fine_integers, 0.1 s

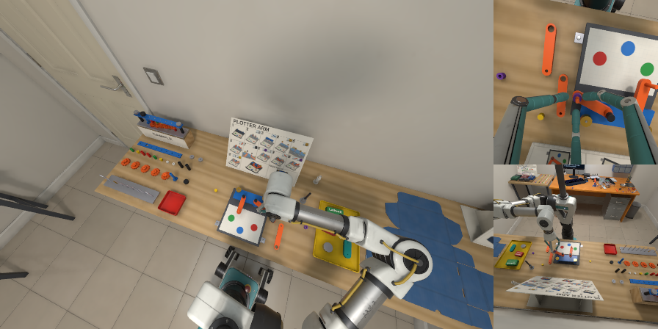R 466 30 895, 0 0 -100, 20 98 0, 29, tips 0 -21 200, 18 10 199, -18 11 200. Base. Camera 239 27 1680, 44 24 -87, 47 -88 0
46600,2999,89523,-3091,-31243,39,2874,0,-2090,19977,1795,1006,19911,-1781,1079,19973,0,0,0

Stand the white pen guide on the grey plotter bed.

49549,1364,94127,-3112,-31237,36,2838,0,-2108,19972,1739,1032,19902,-1833,1104,19969,4,-18,-1
